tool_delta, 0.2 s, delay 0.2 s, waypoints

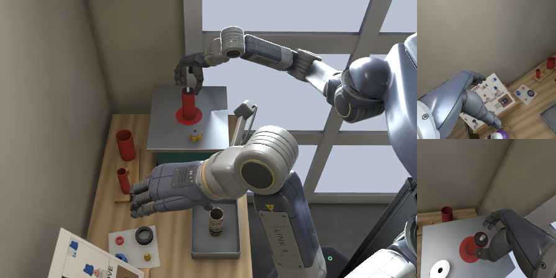R -58 857 935, -19 97 -14, -73 -4 68, 56, tips 15 8 124, 25 79 126, 6 79 125, -10 41 58, -22 41 52. L -53 585 349, -10 99 13, 99 11 -11, 96, tips 15 12 123, 21 -106 124, 4 -106 125, -13 -107 122, -28 -104 102. Base. Camera 1163, 1 77 64, 100 -1 0

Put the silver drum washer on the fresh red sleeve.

R550438484507486457506t499500500i500507500m500506500r500499507l501498507 L499500500500500500500 B500500500
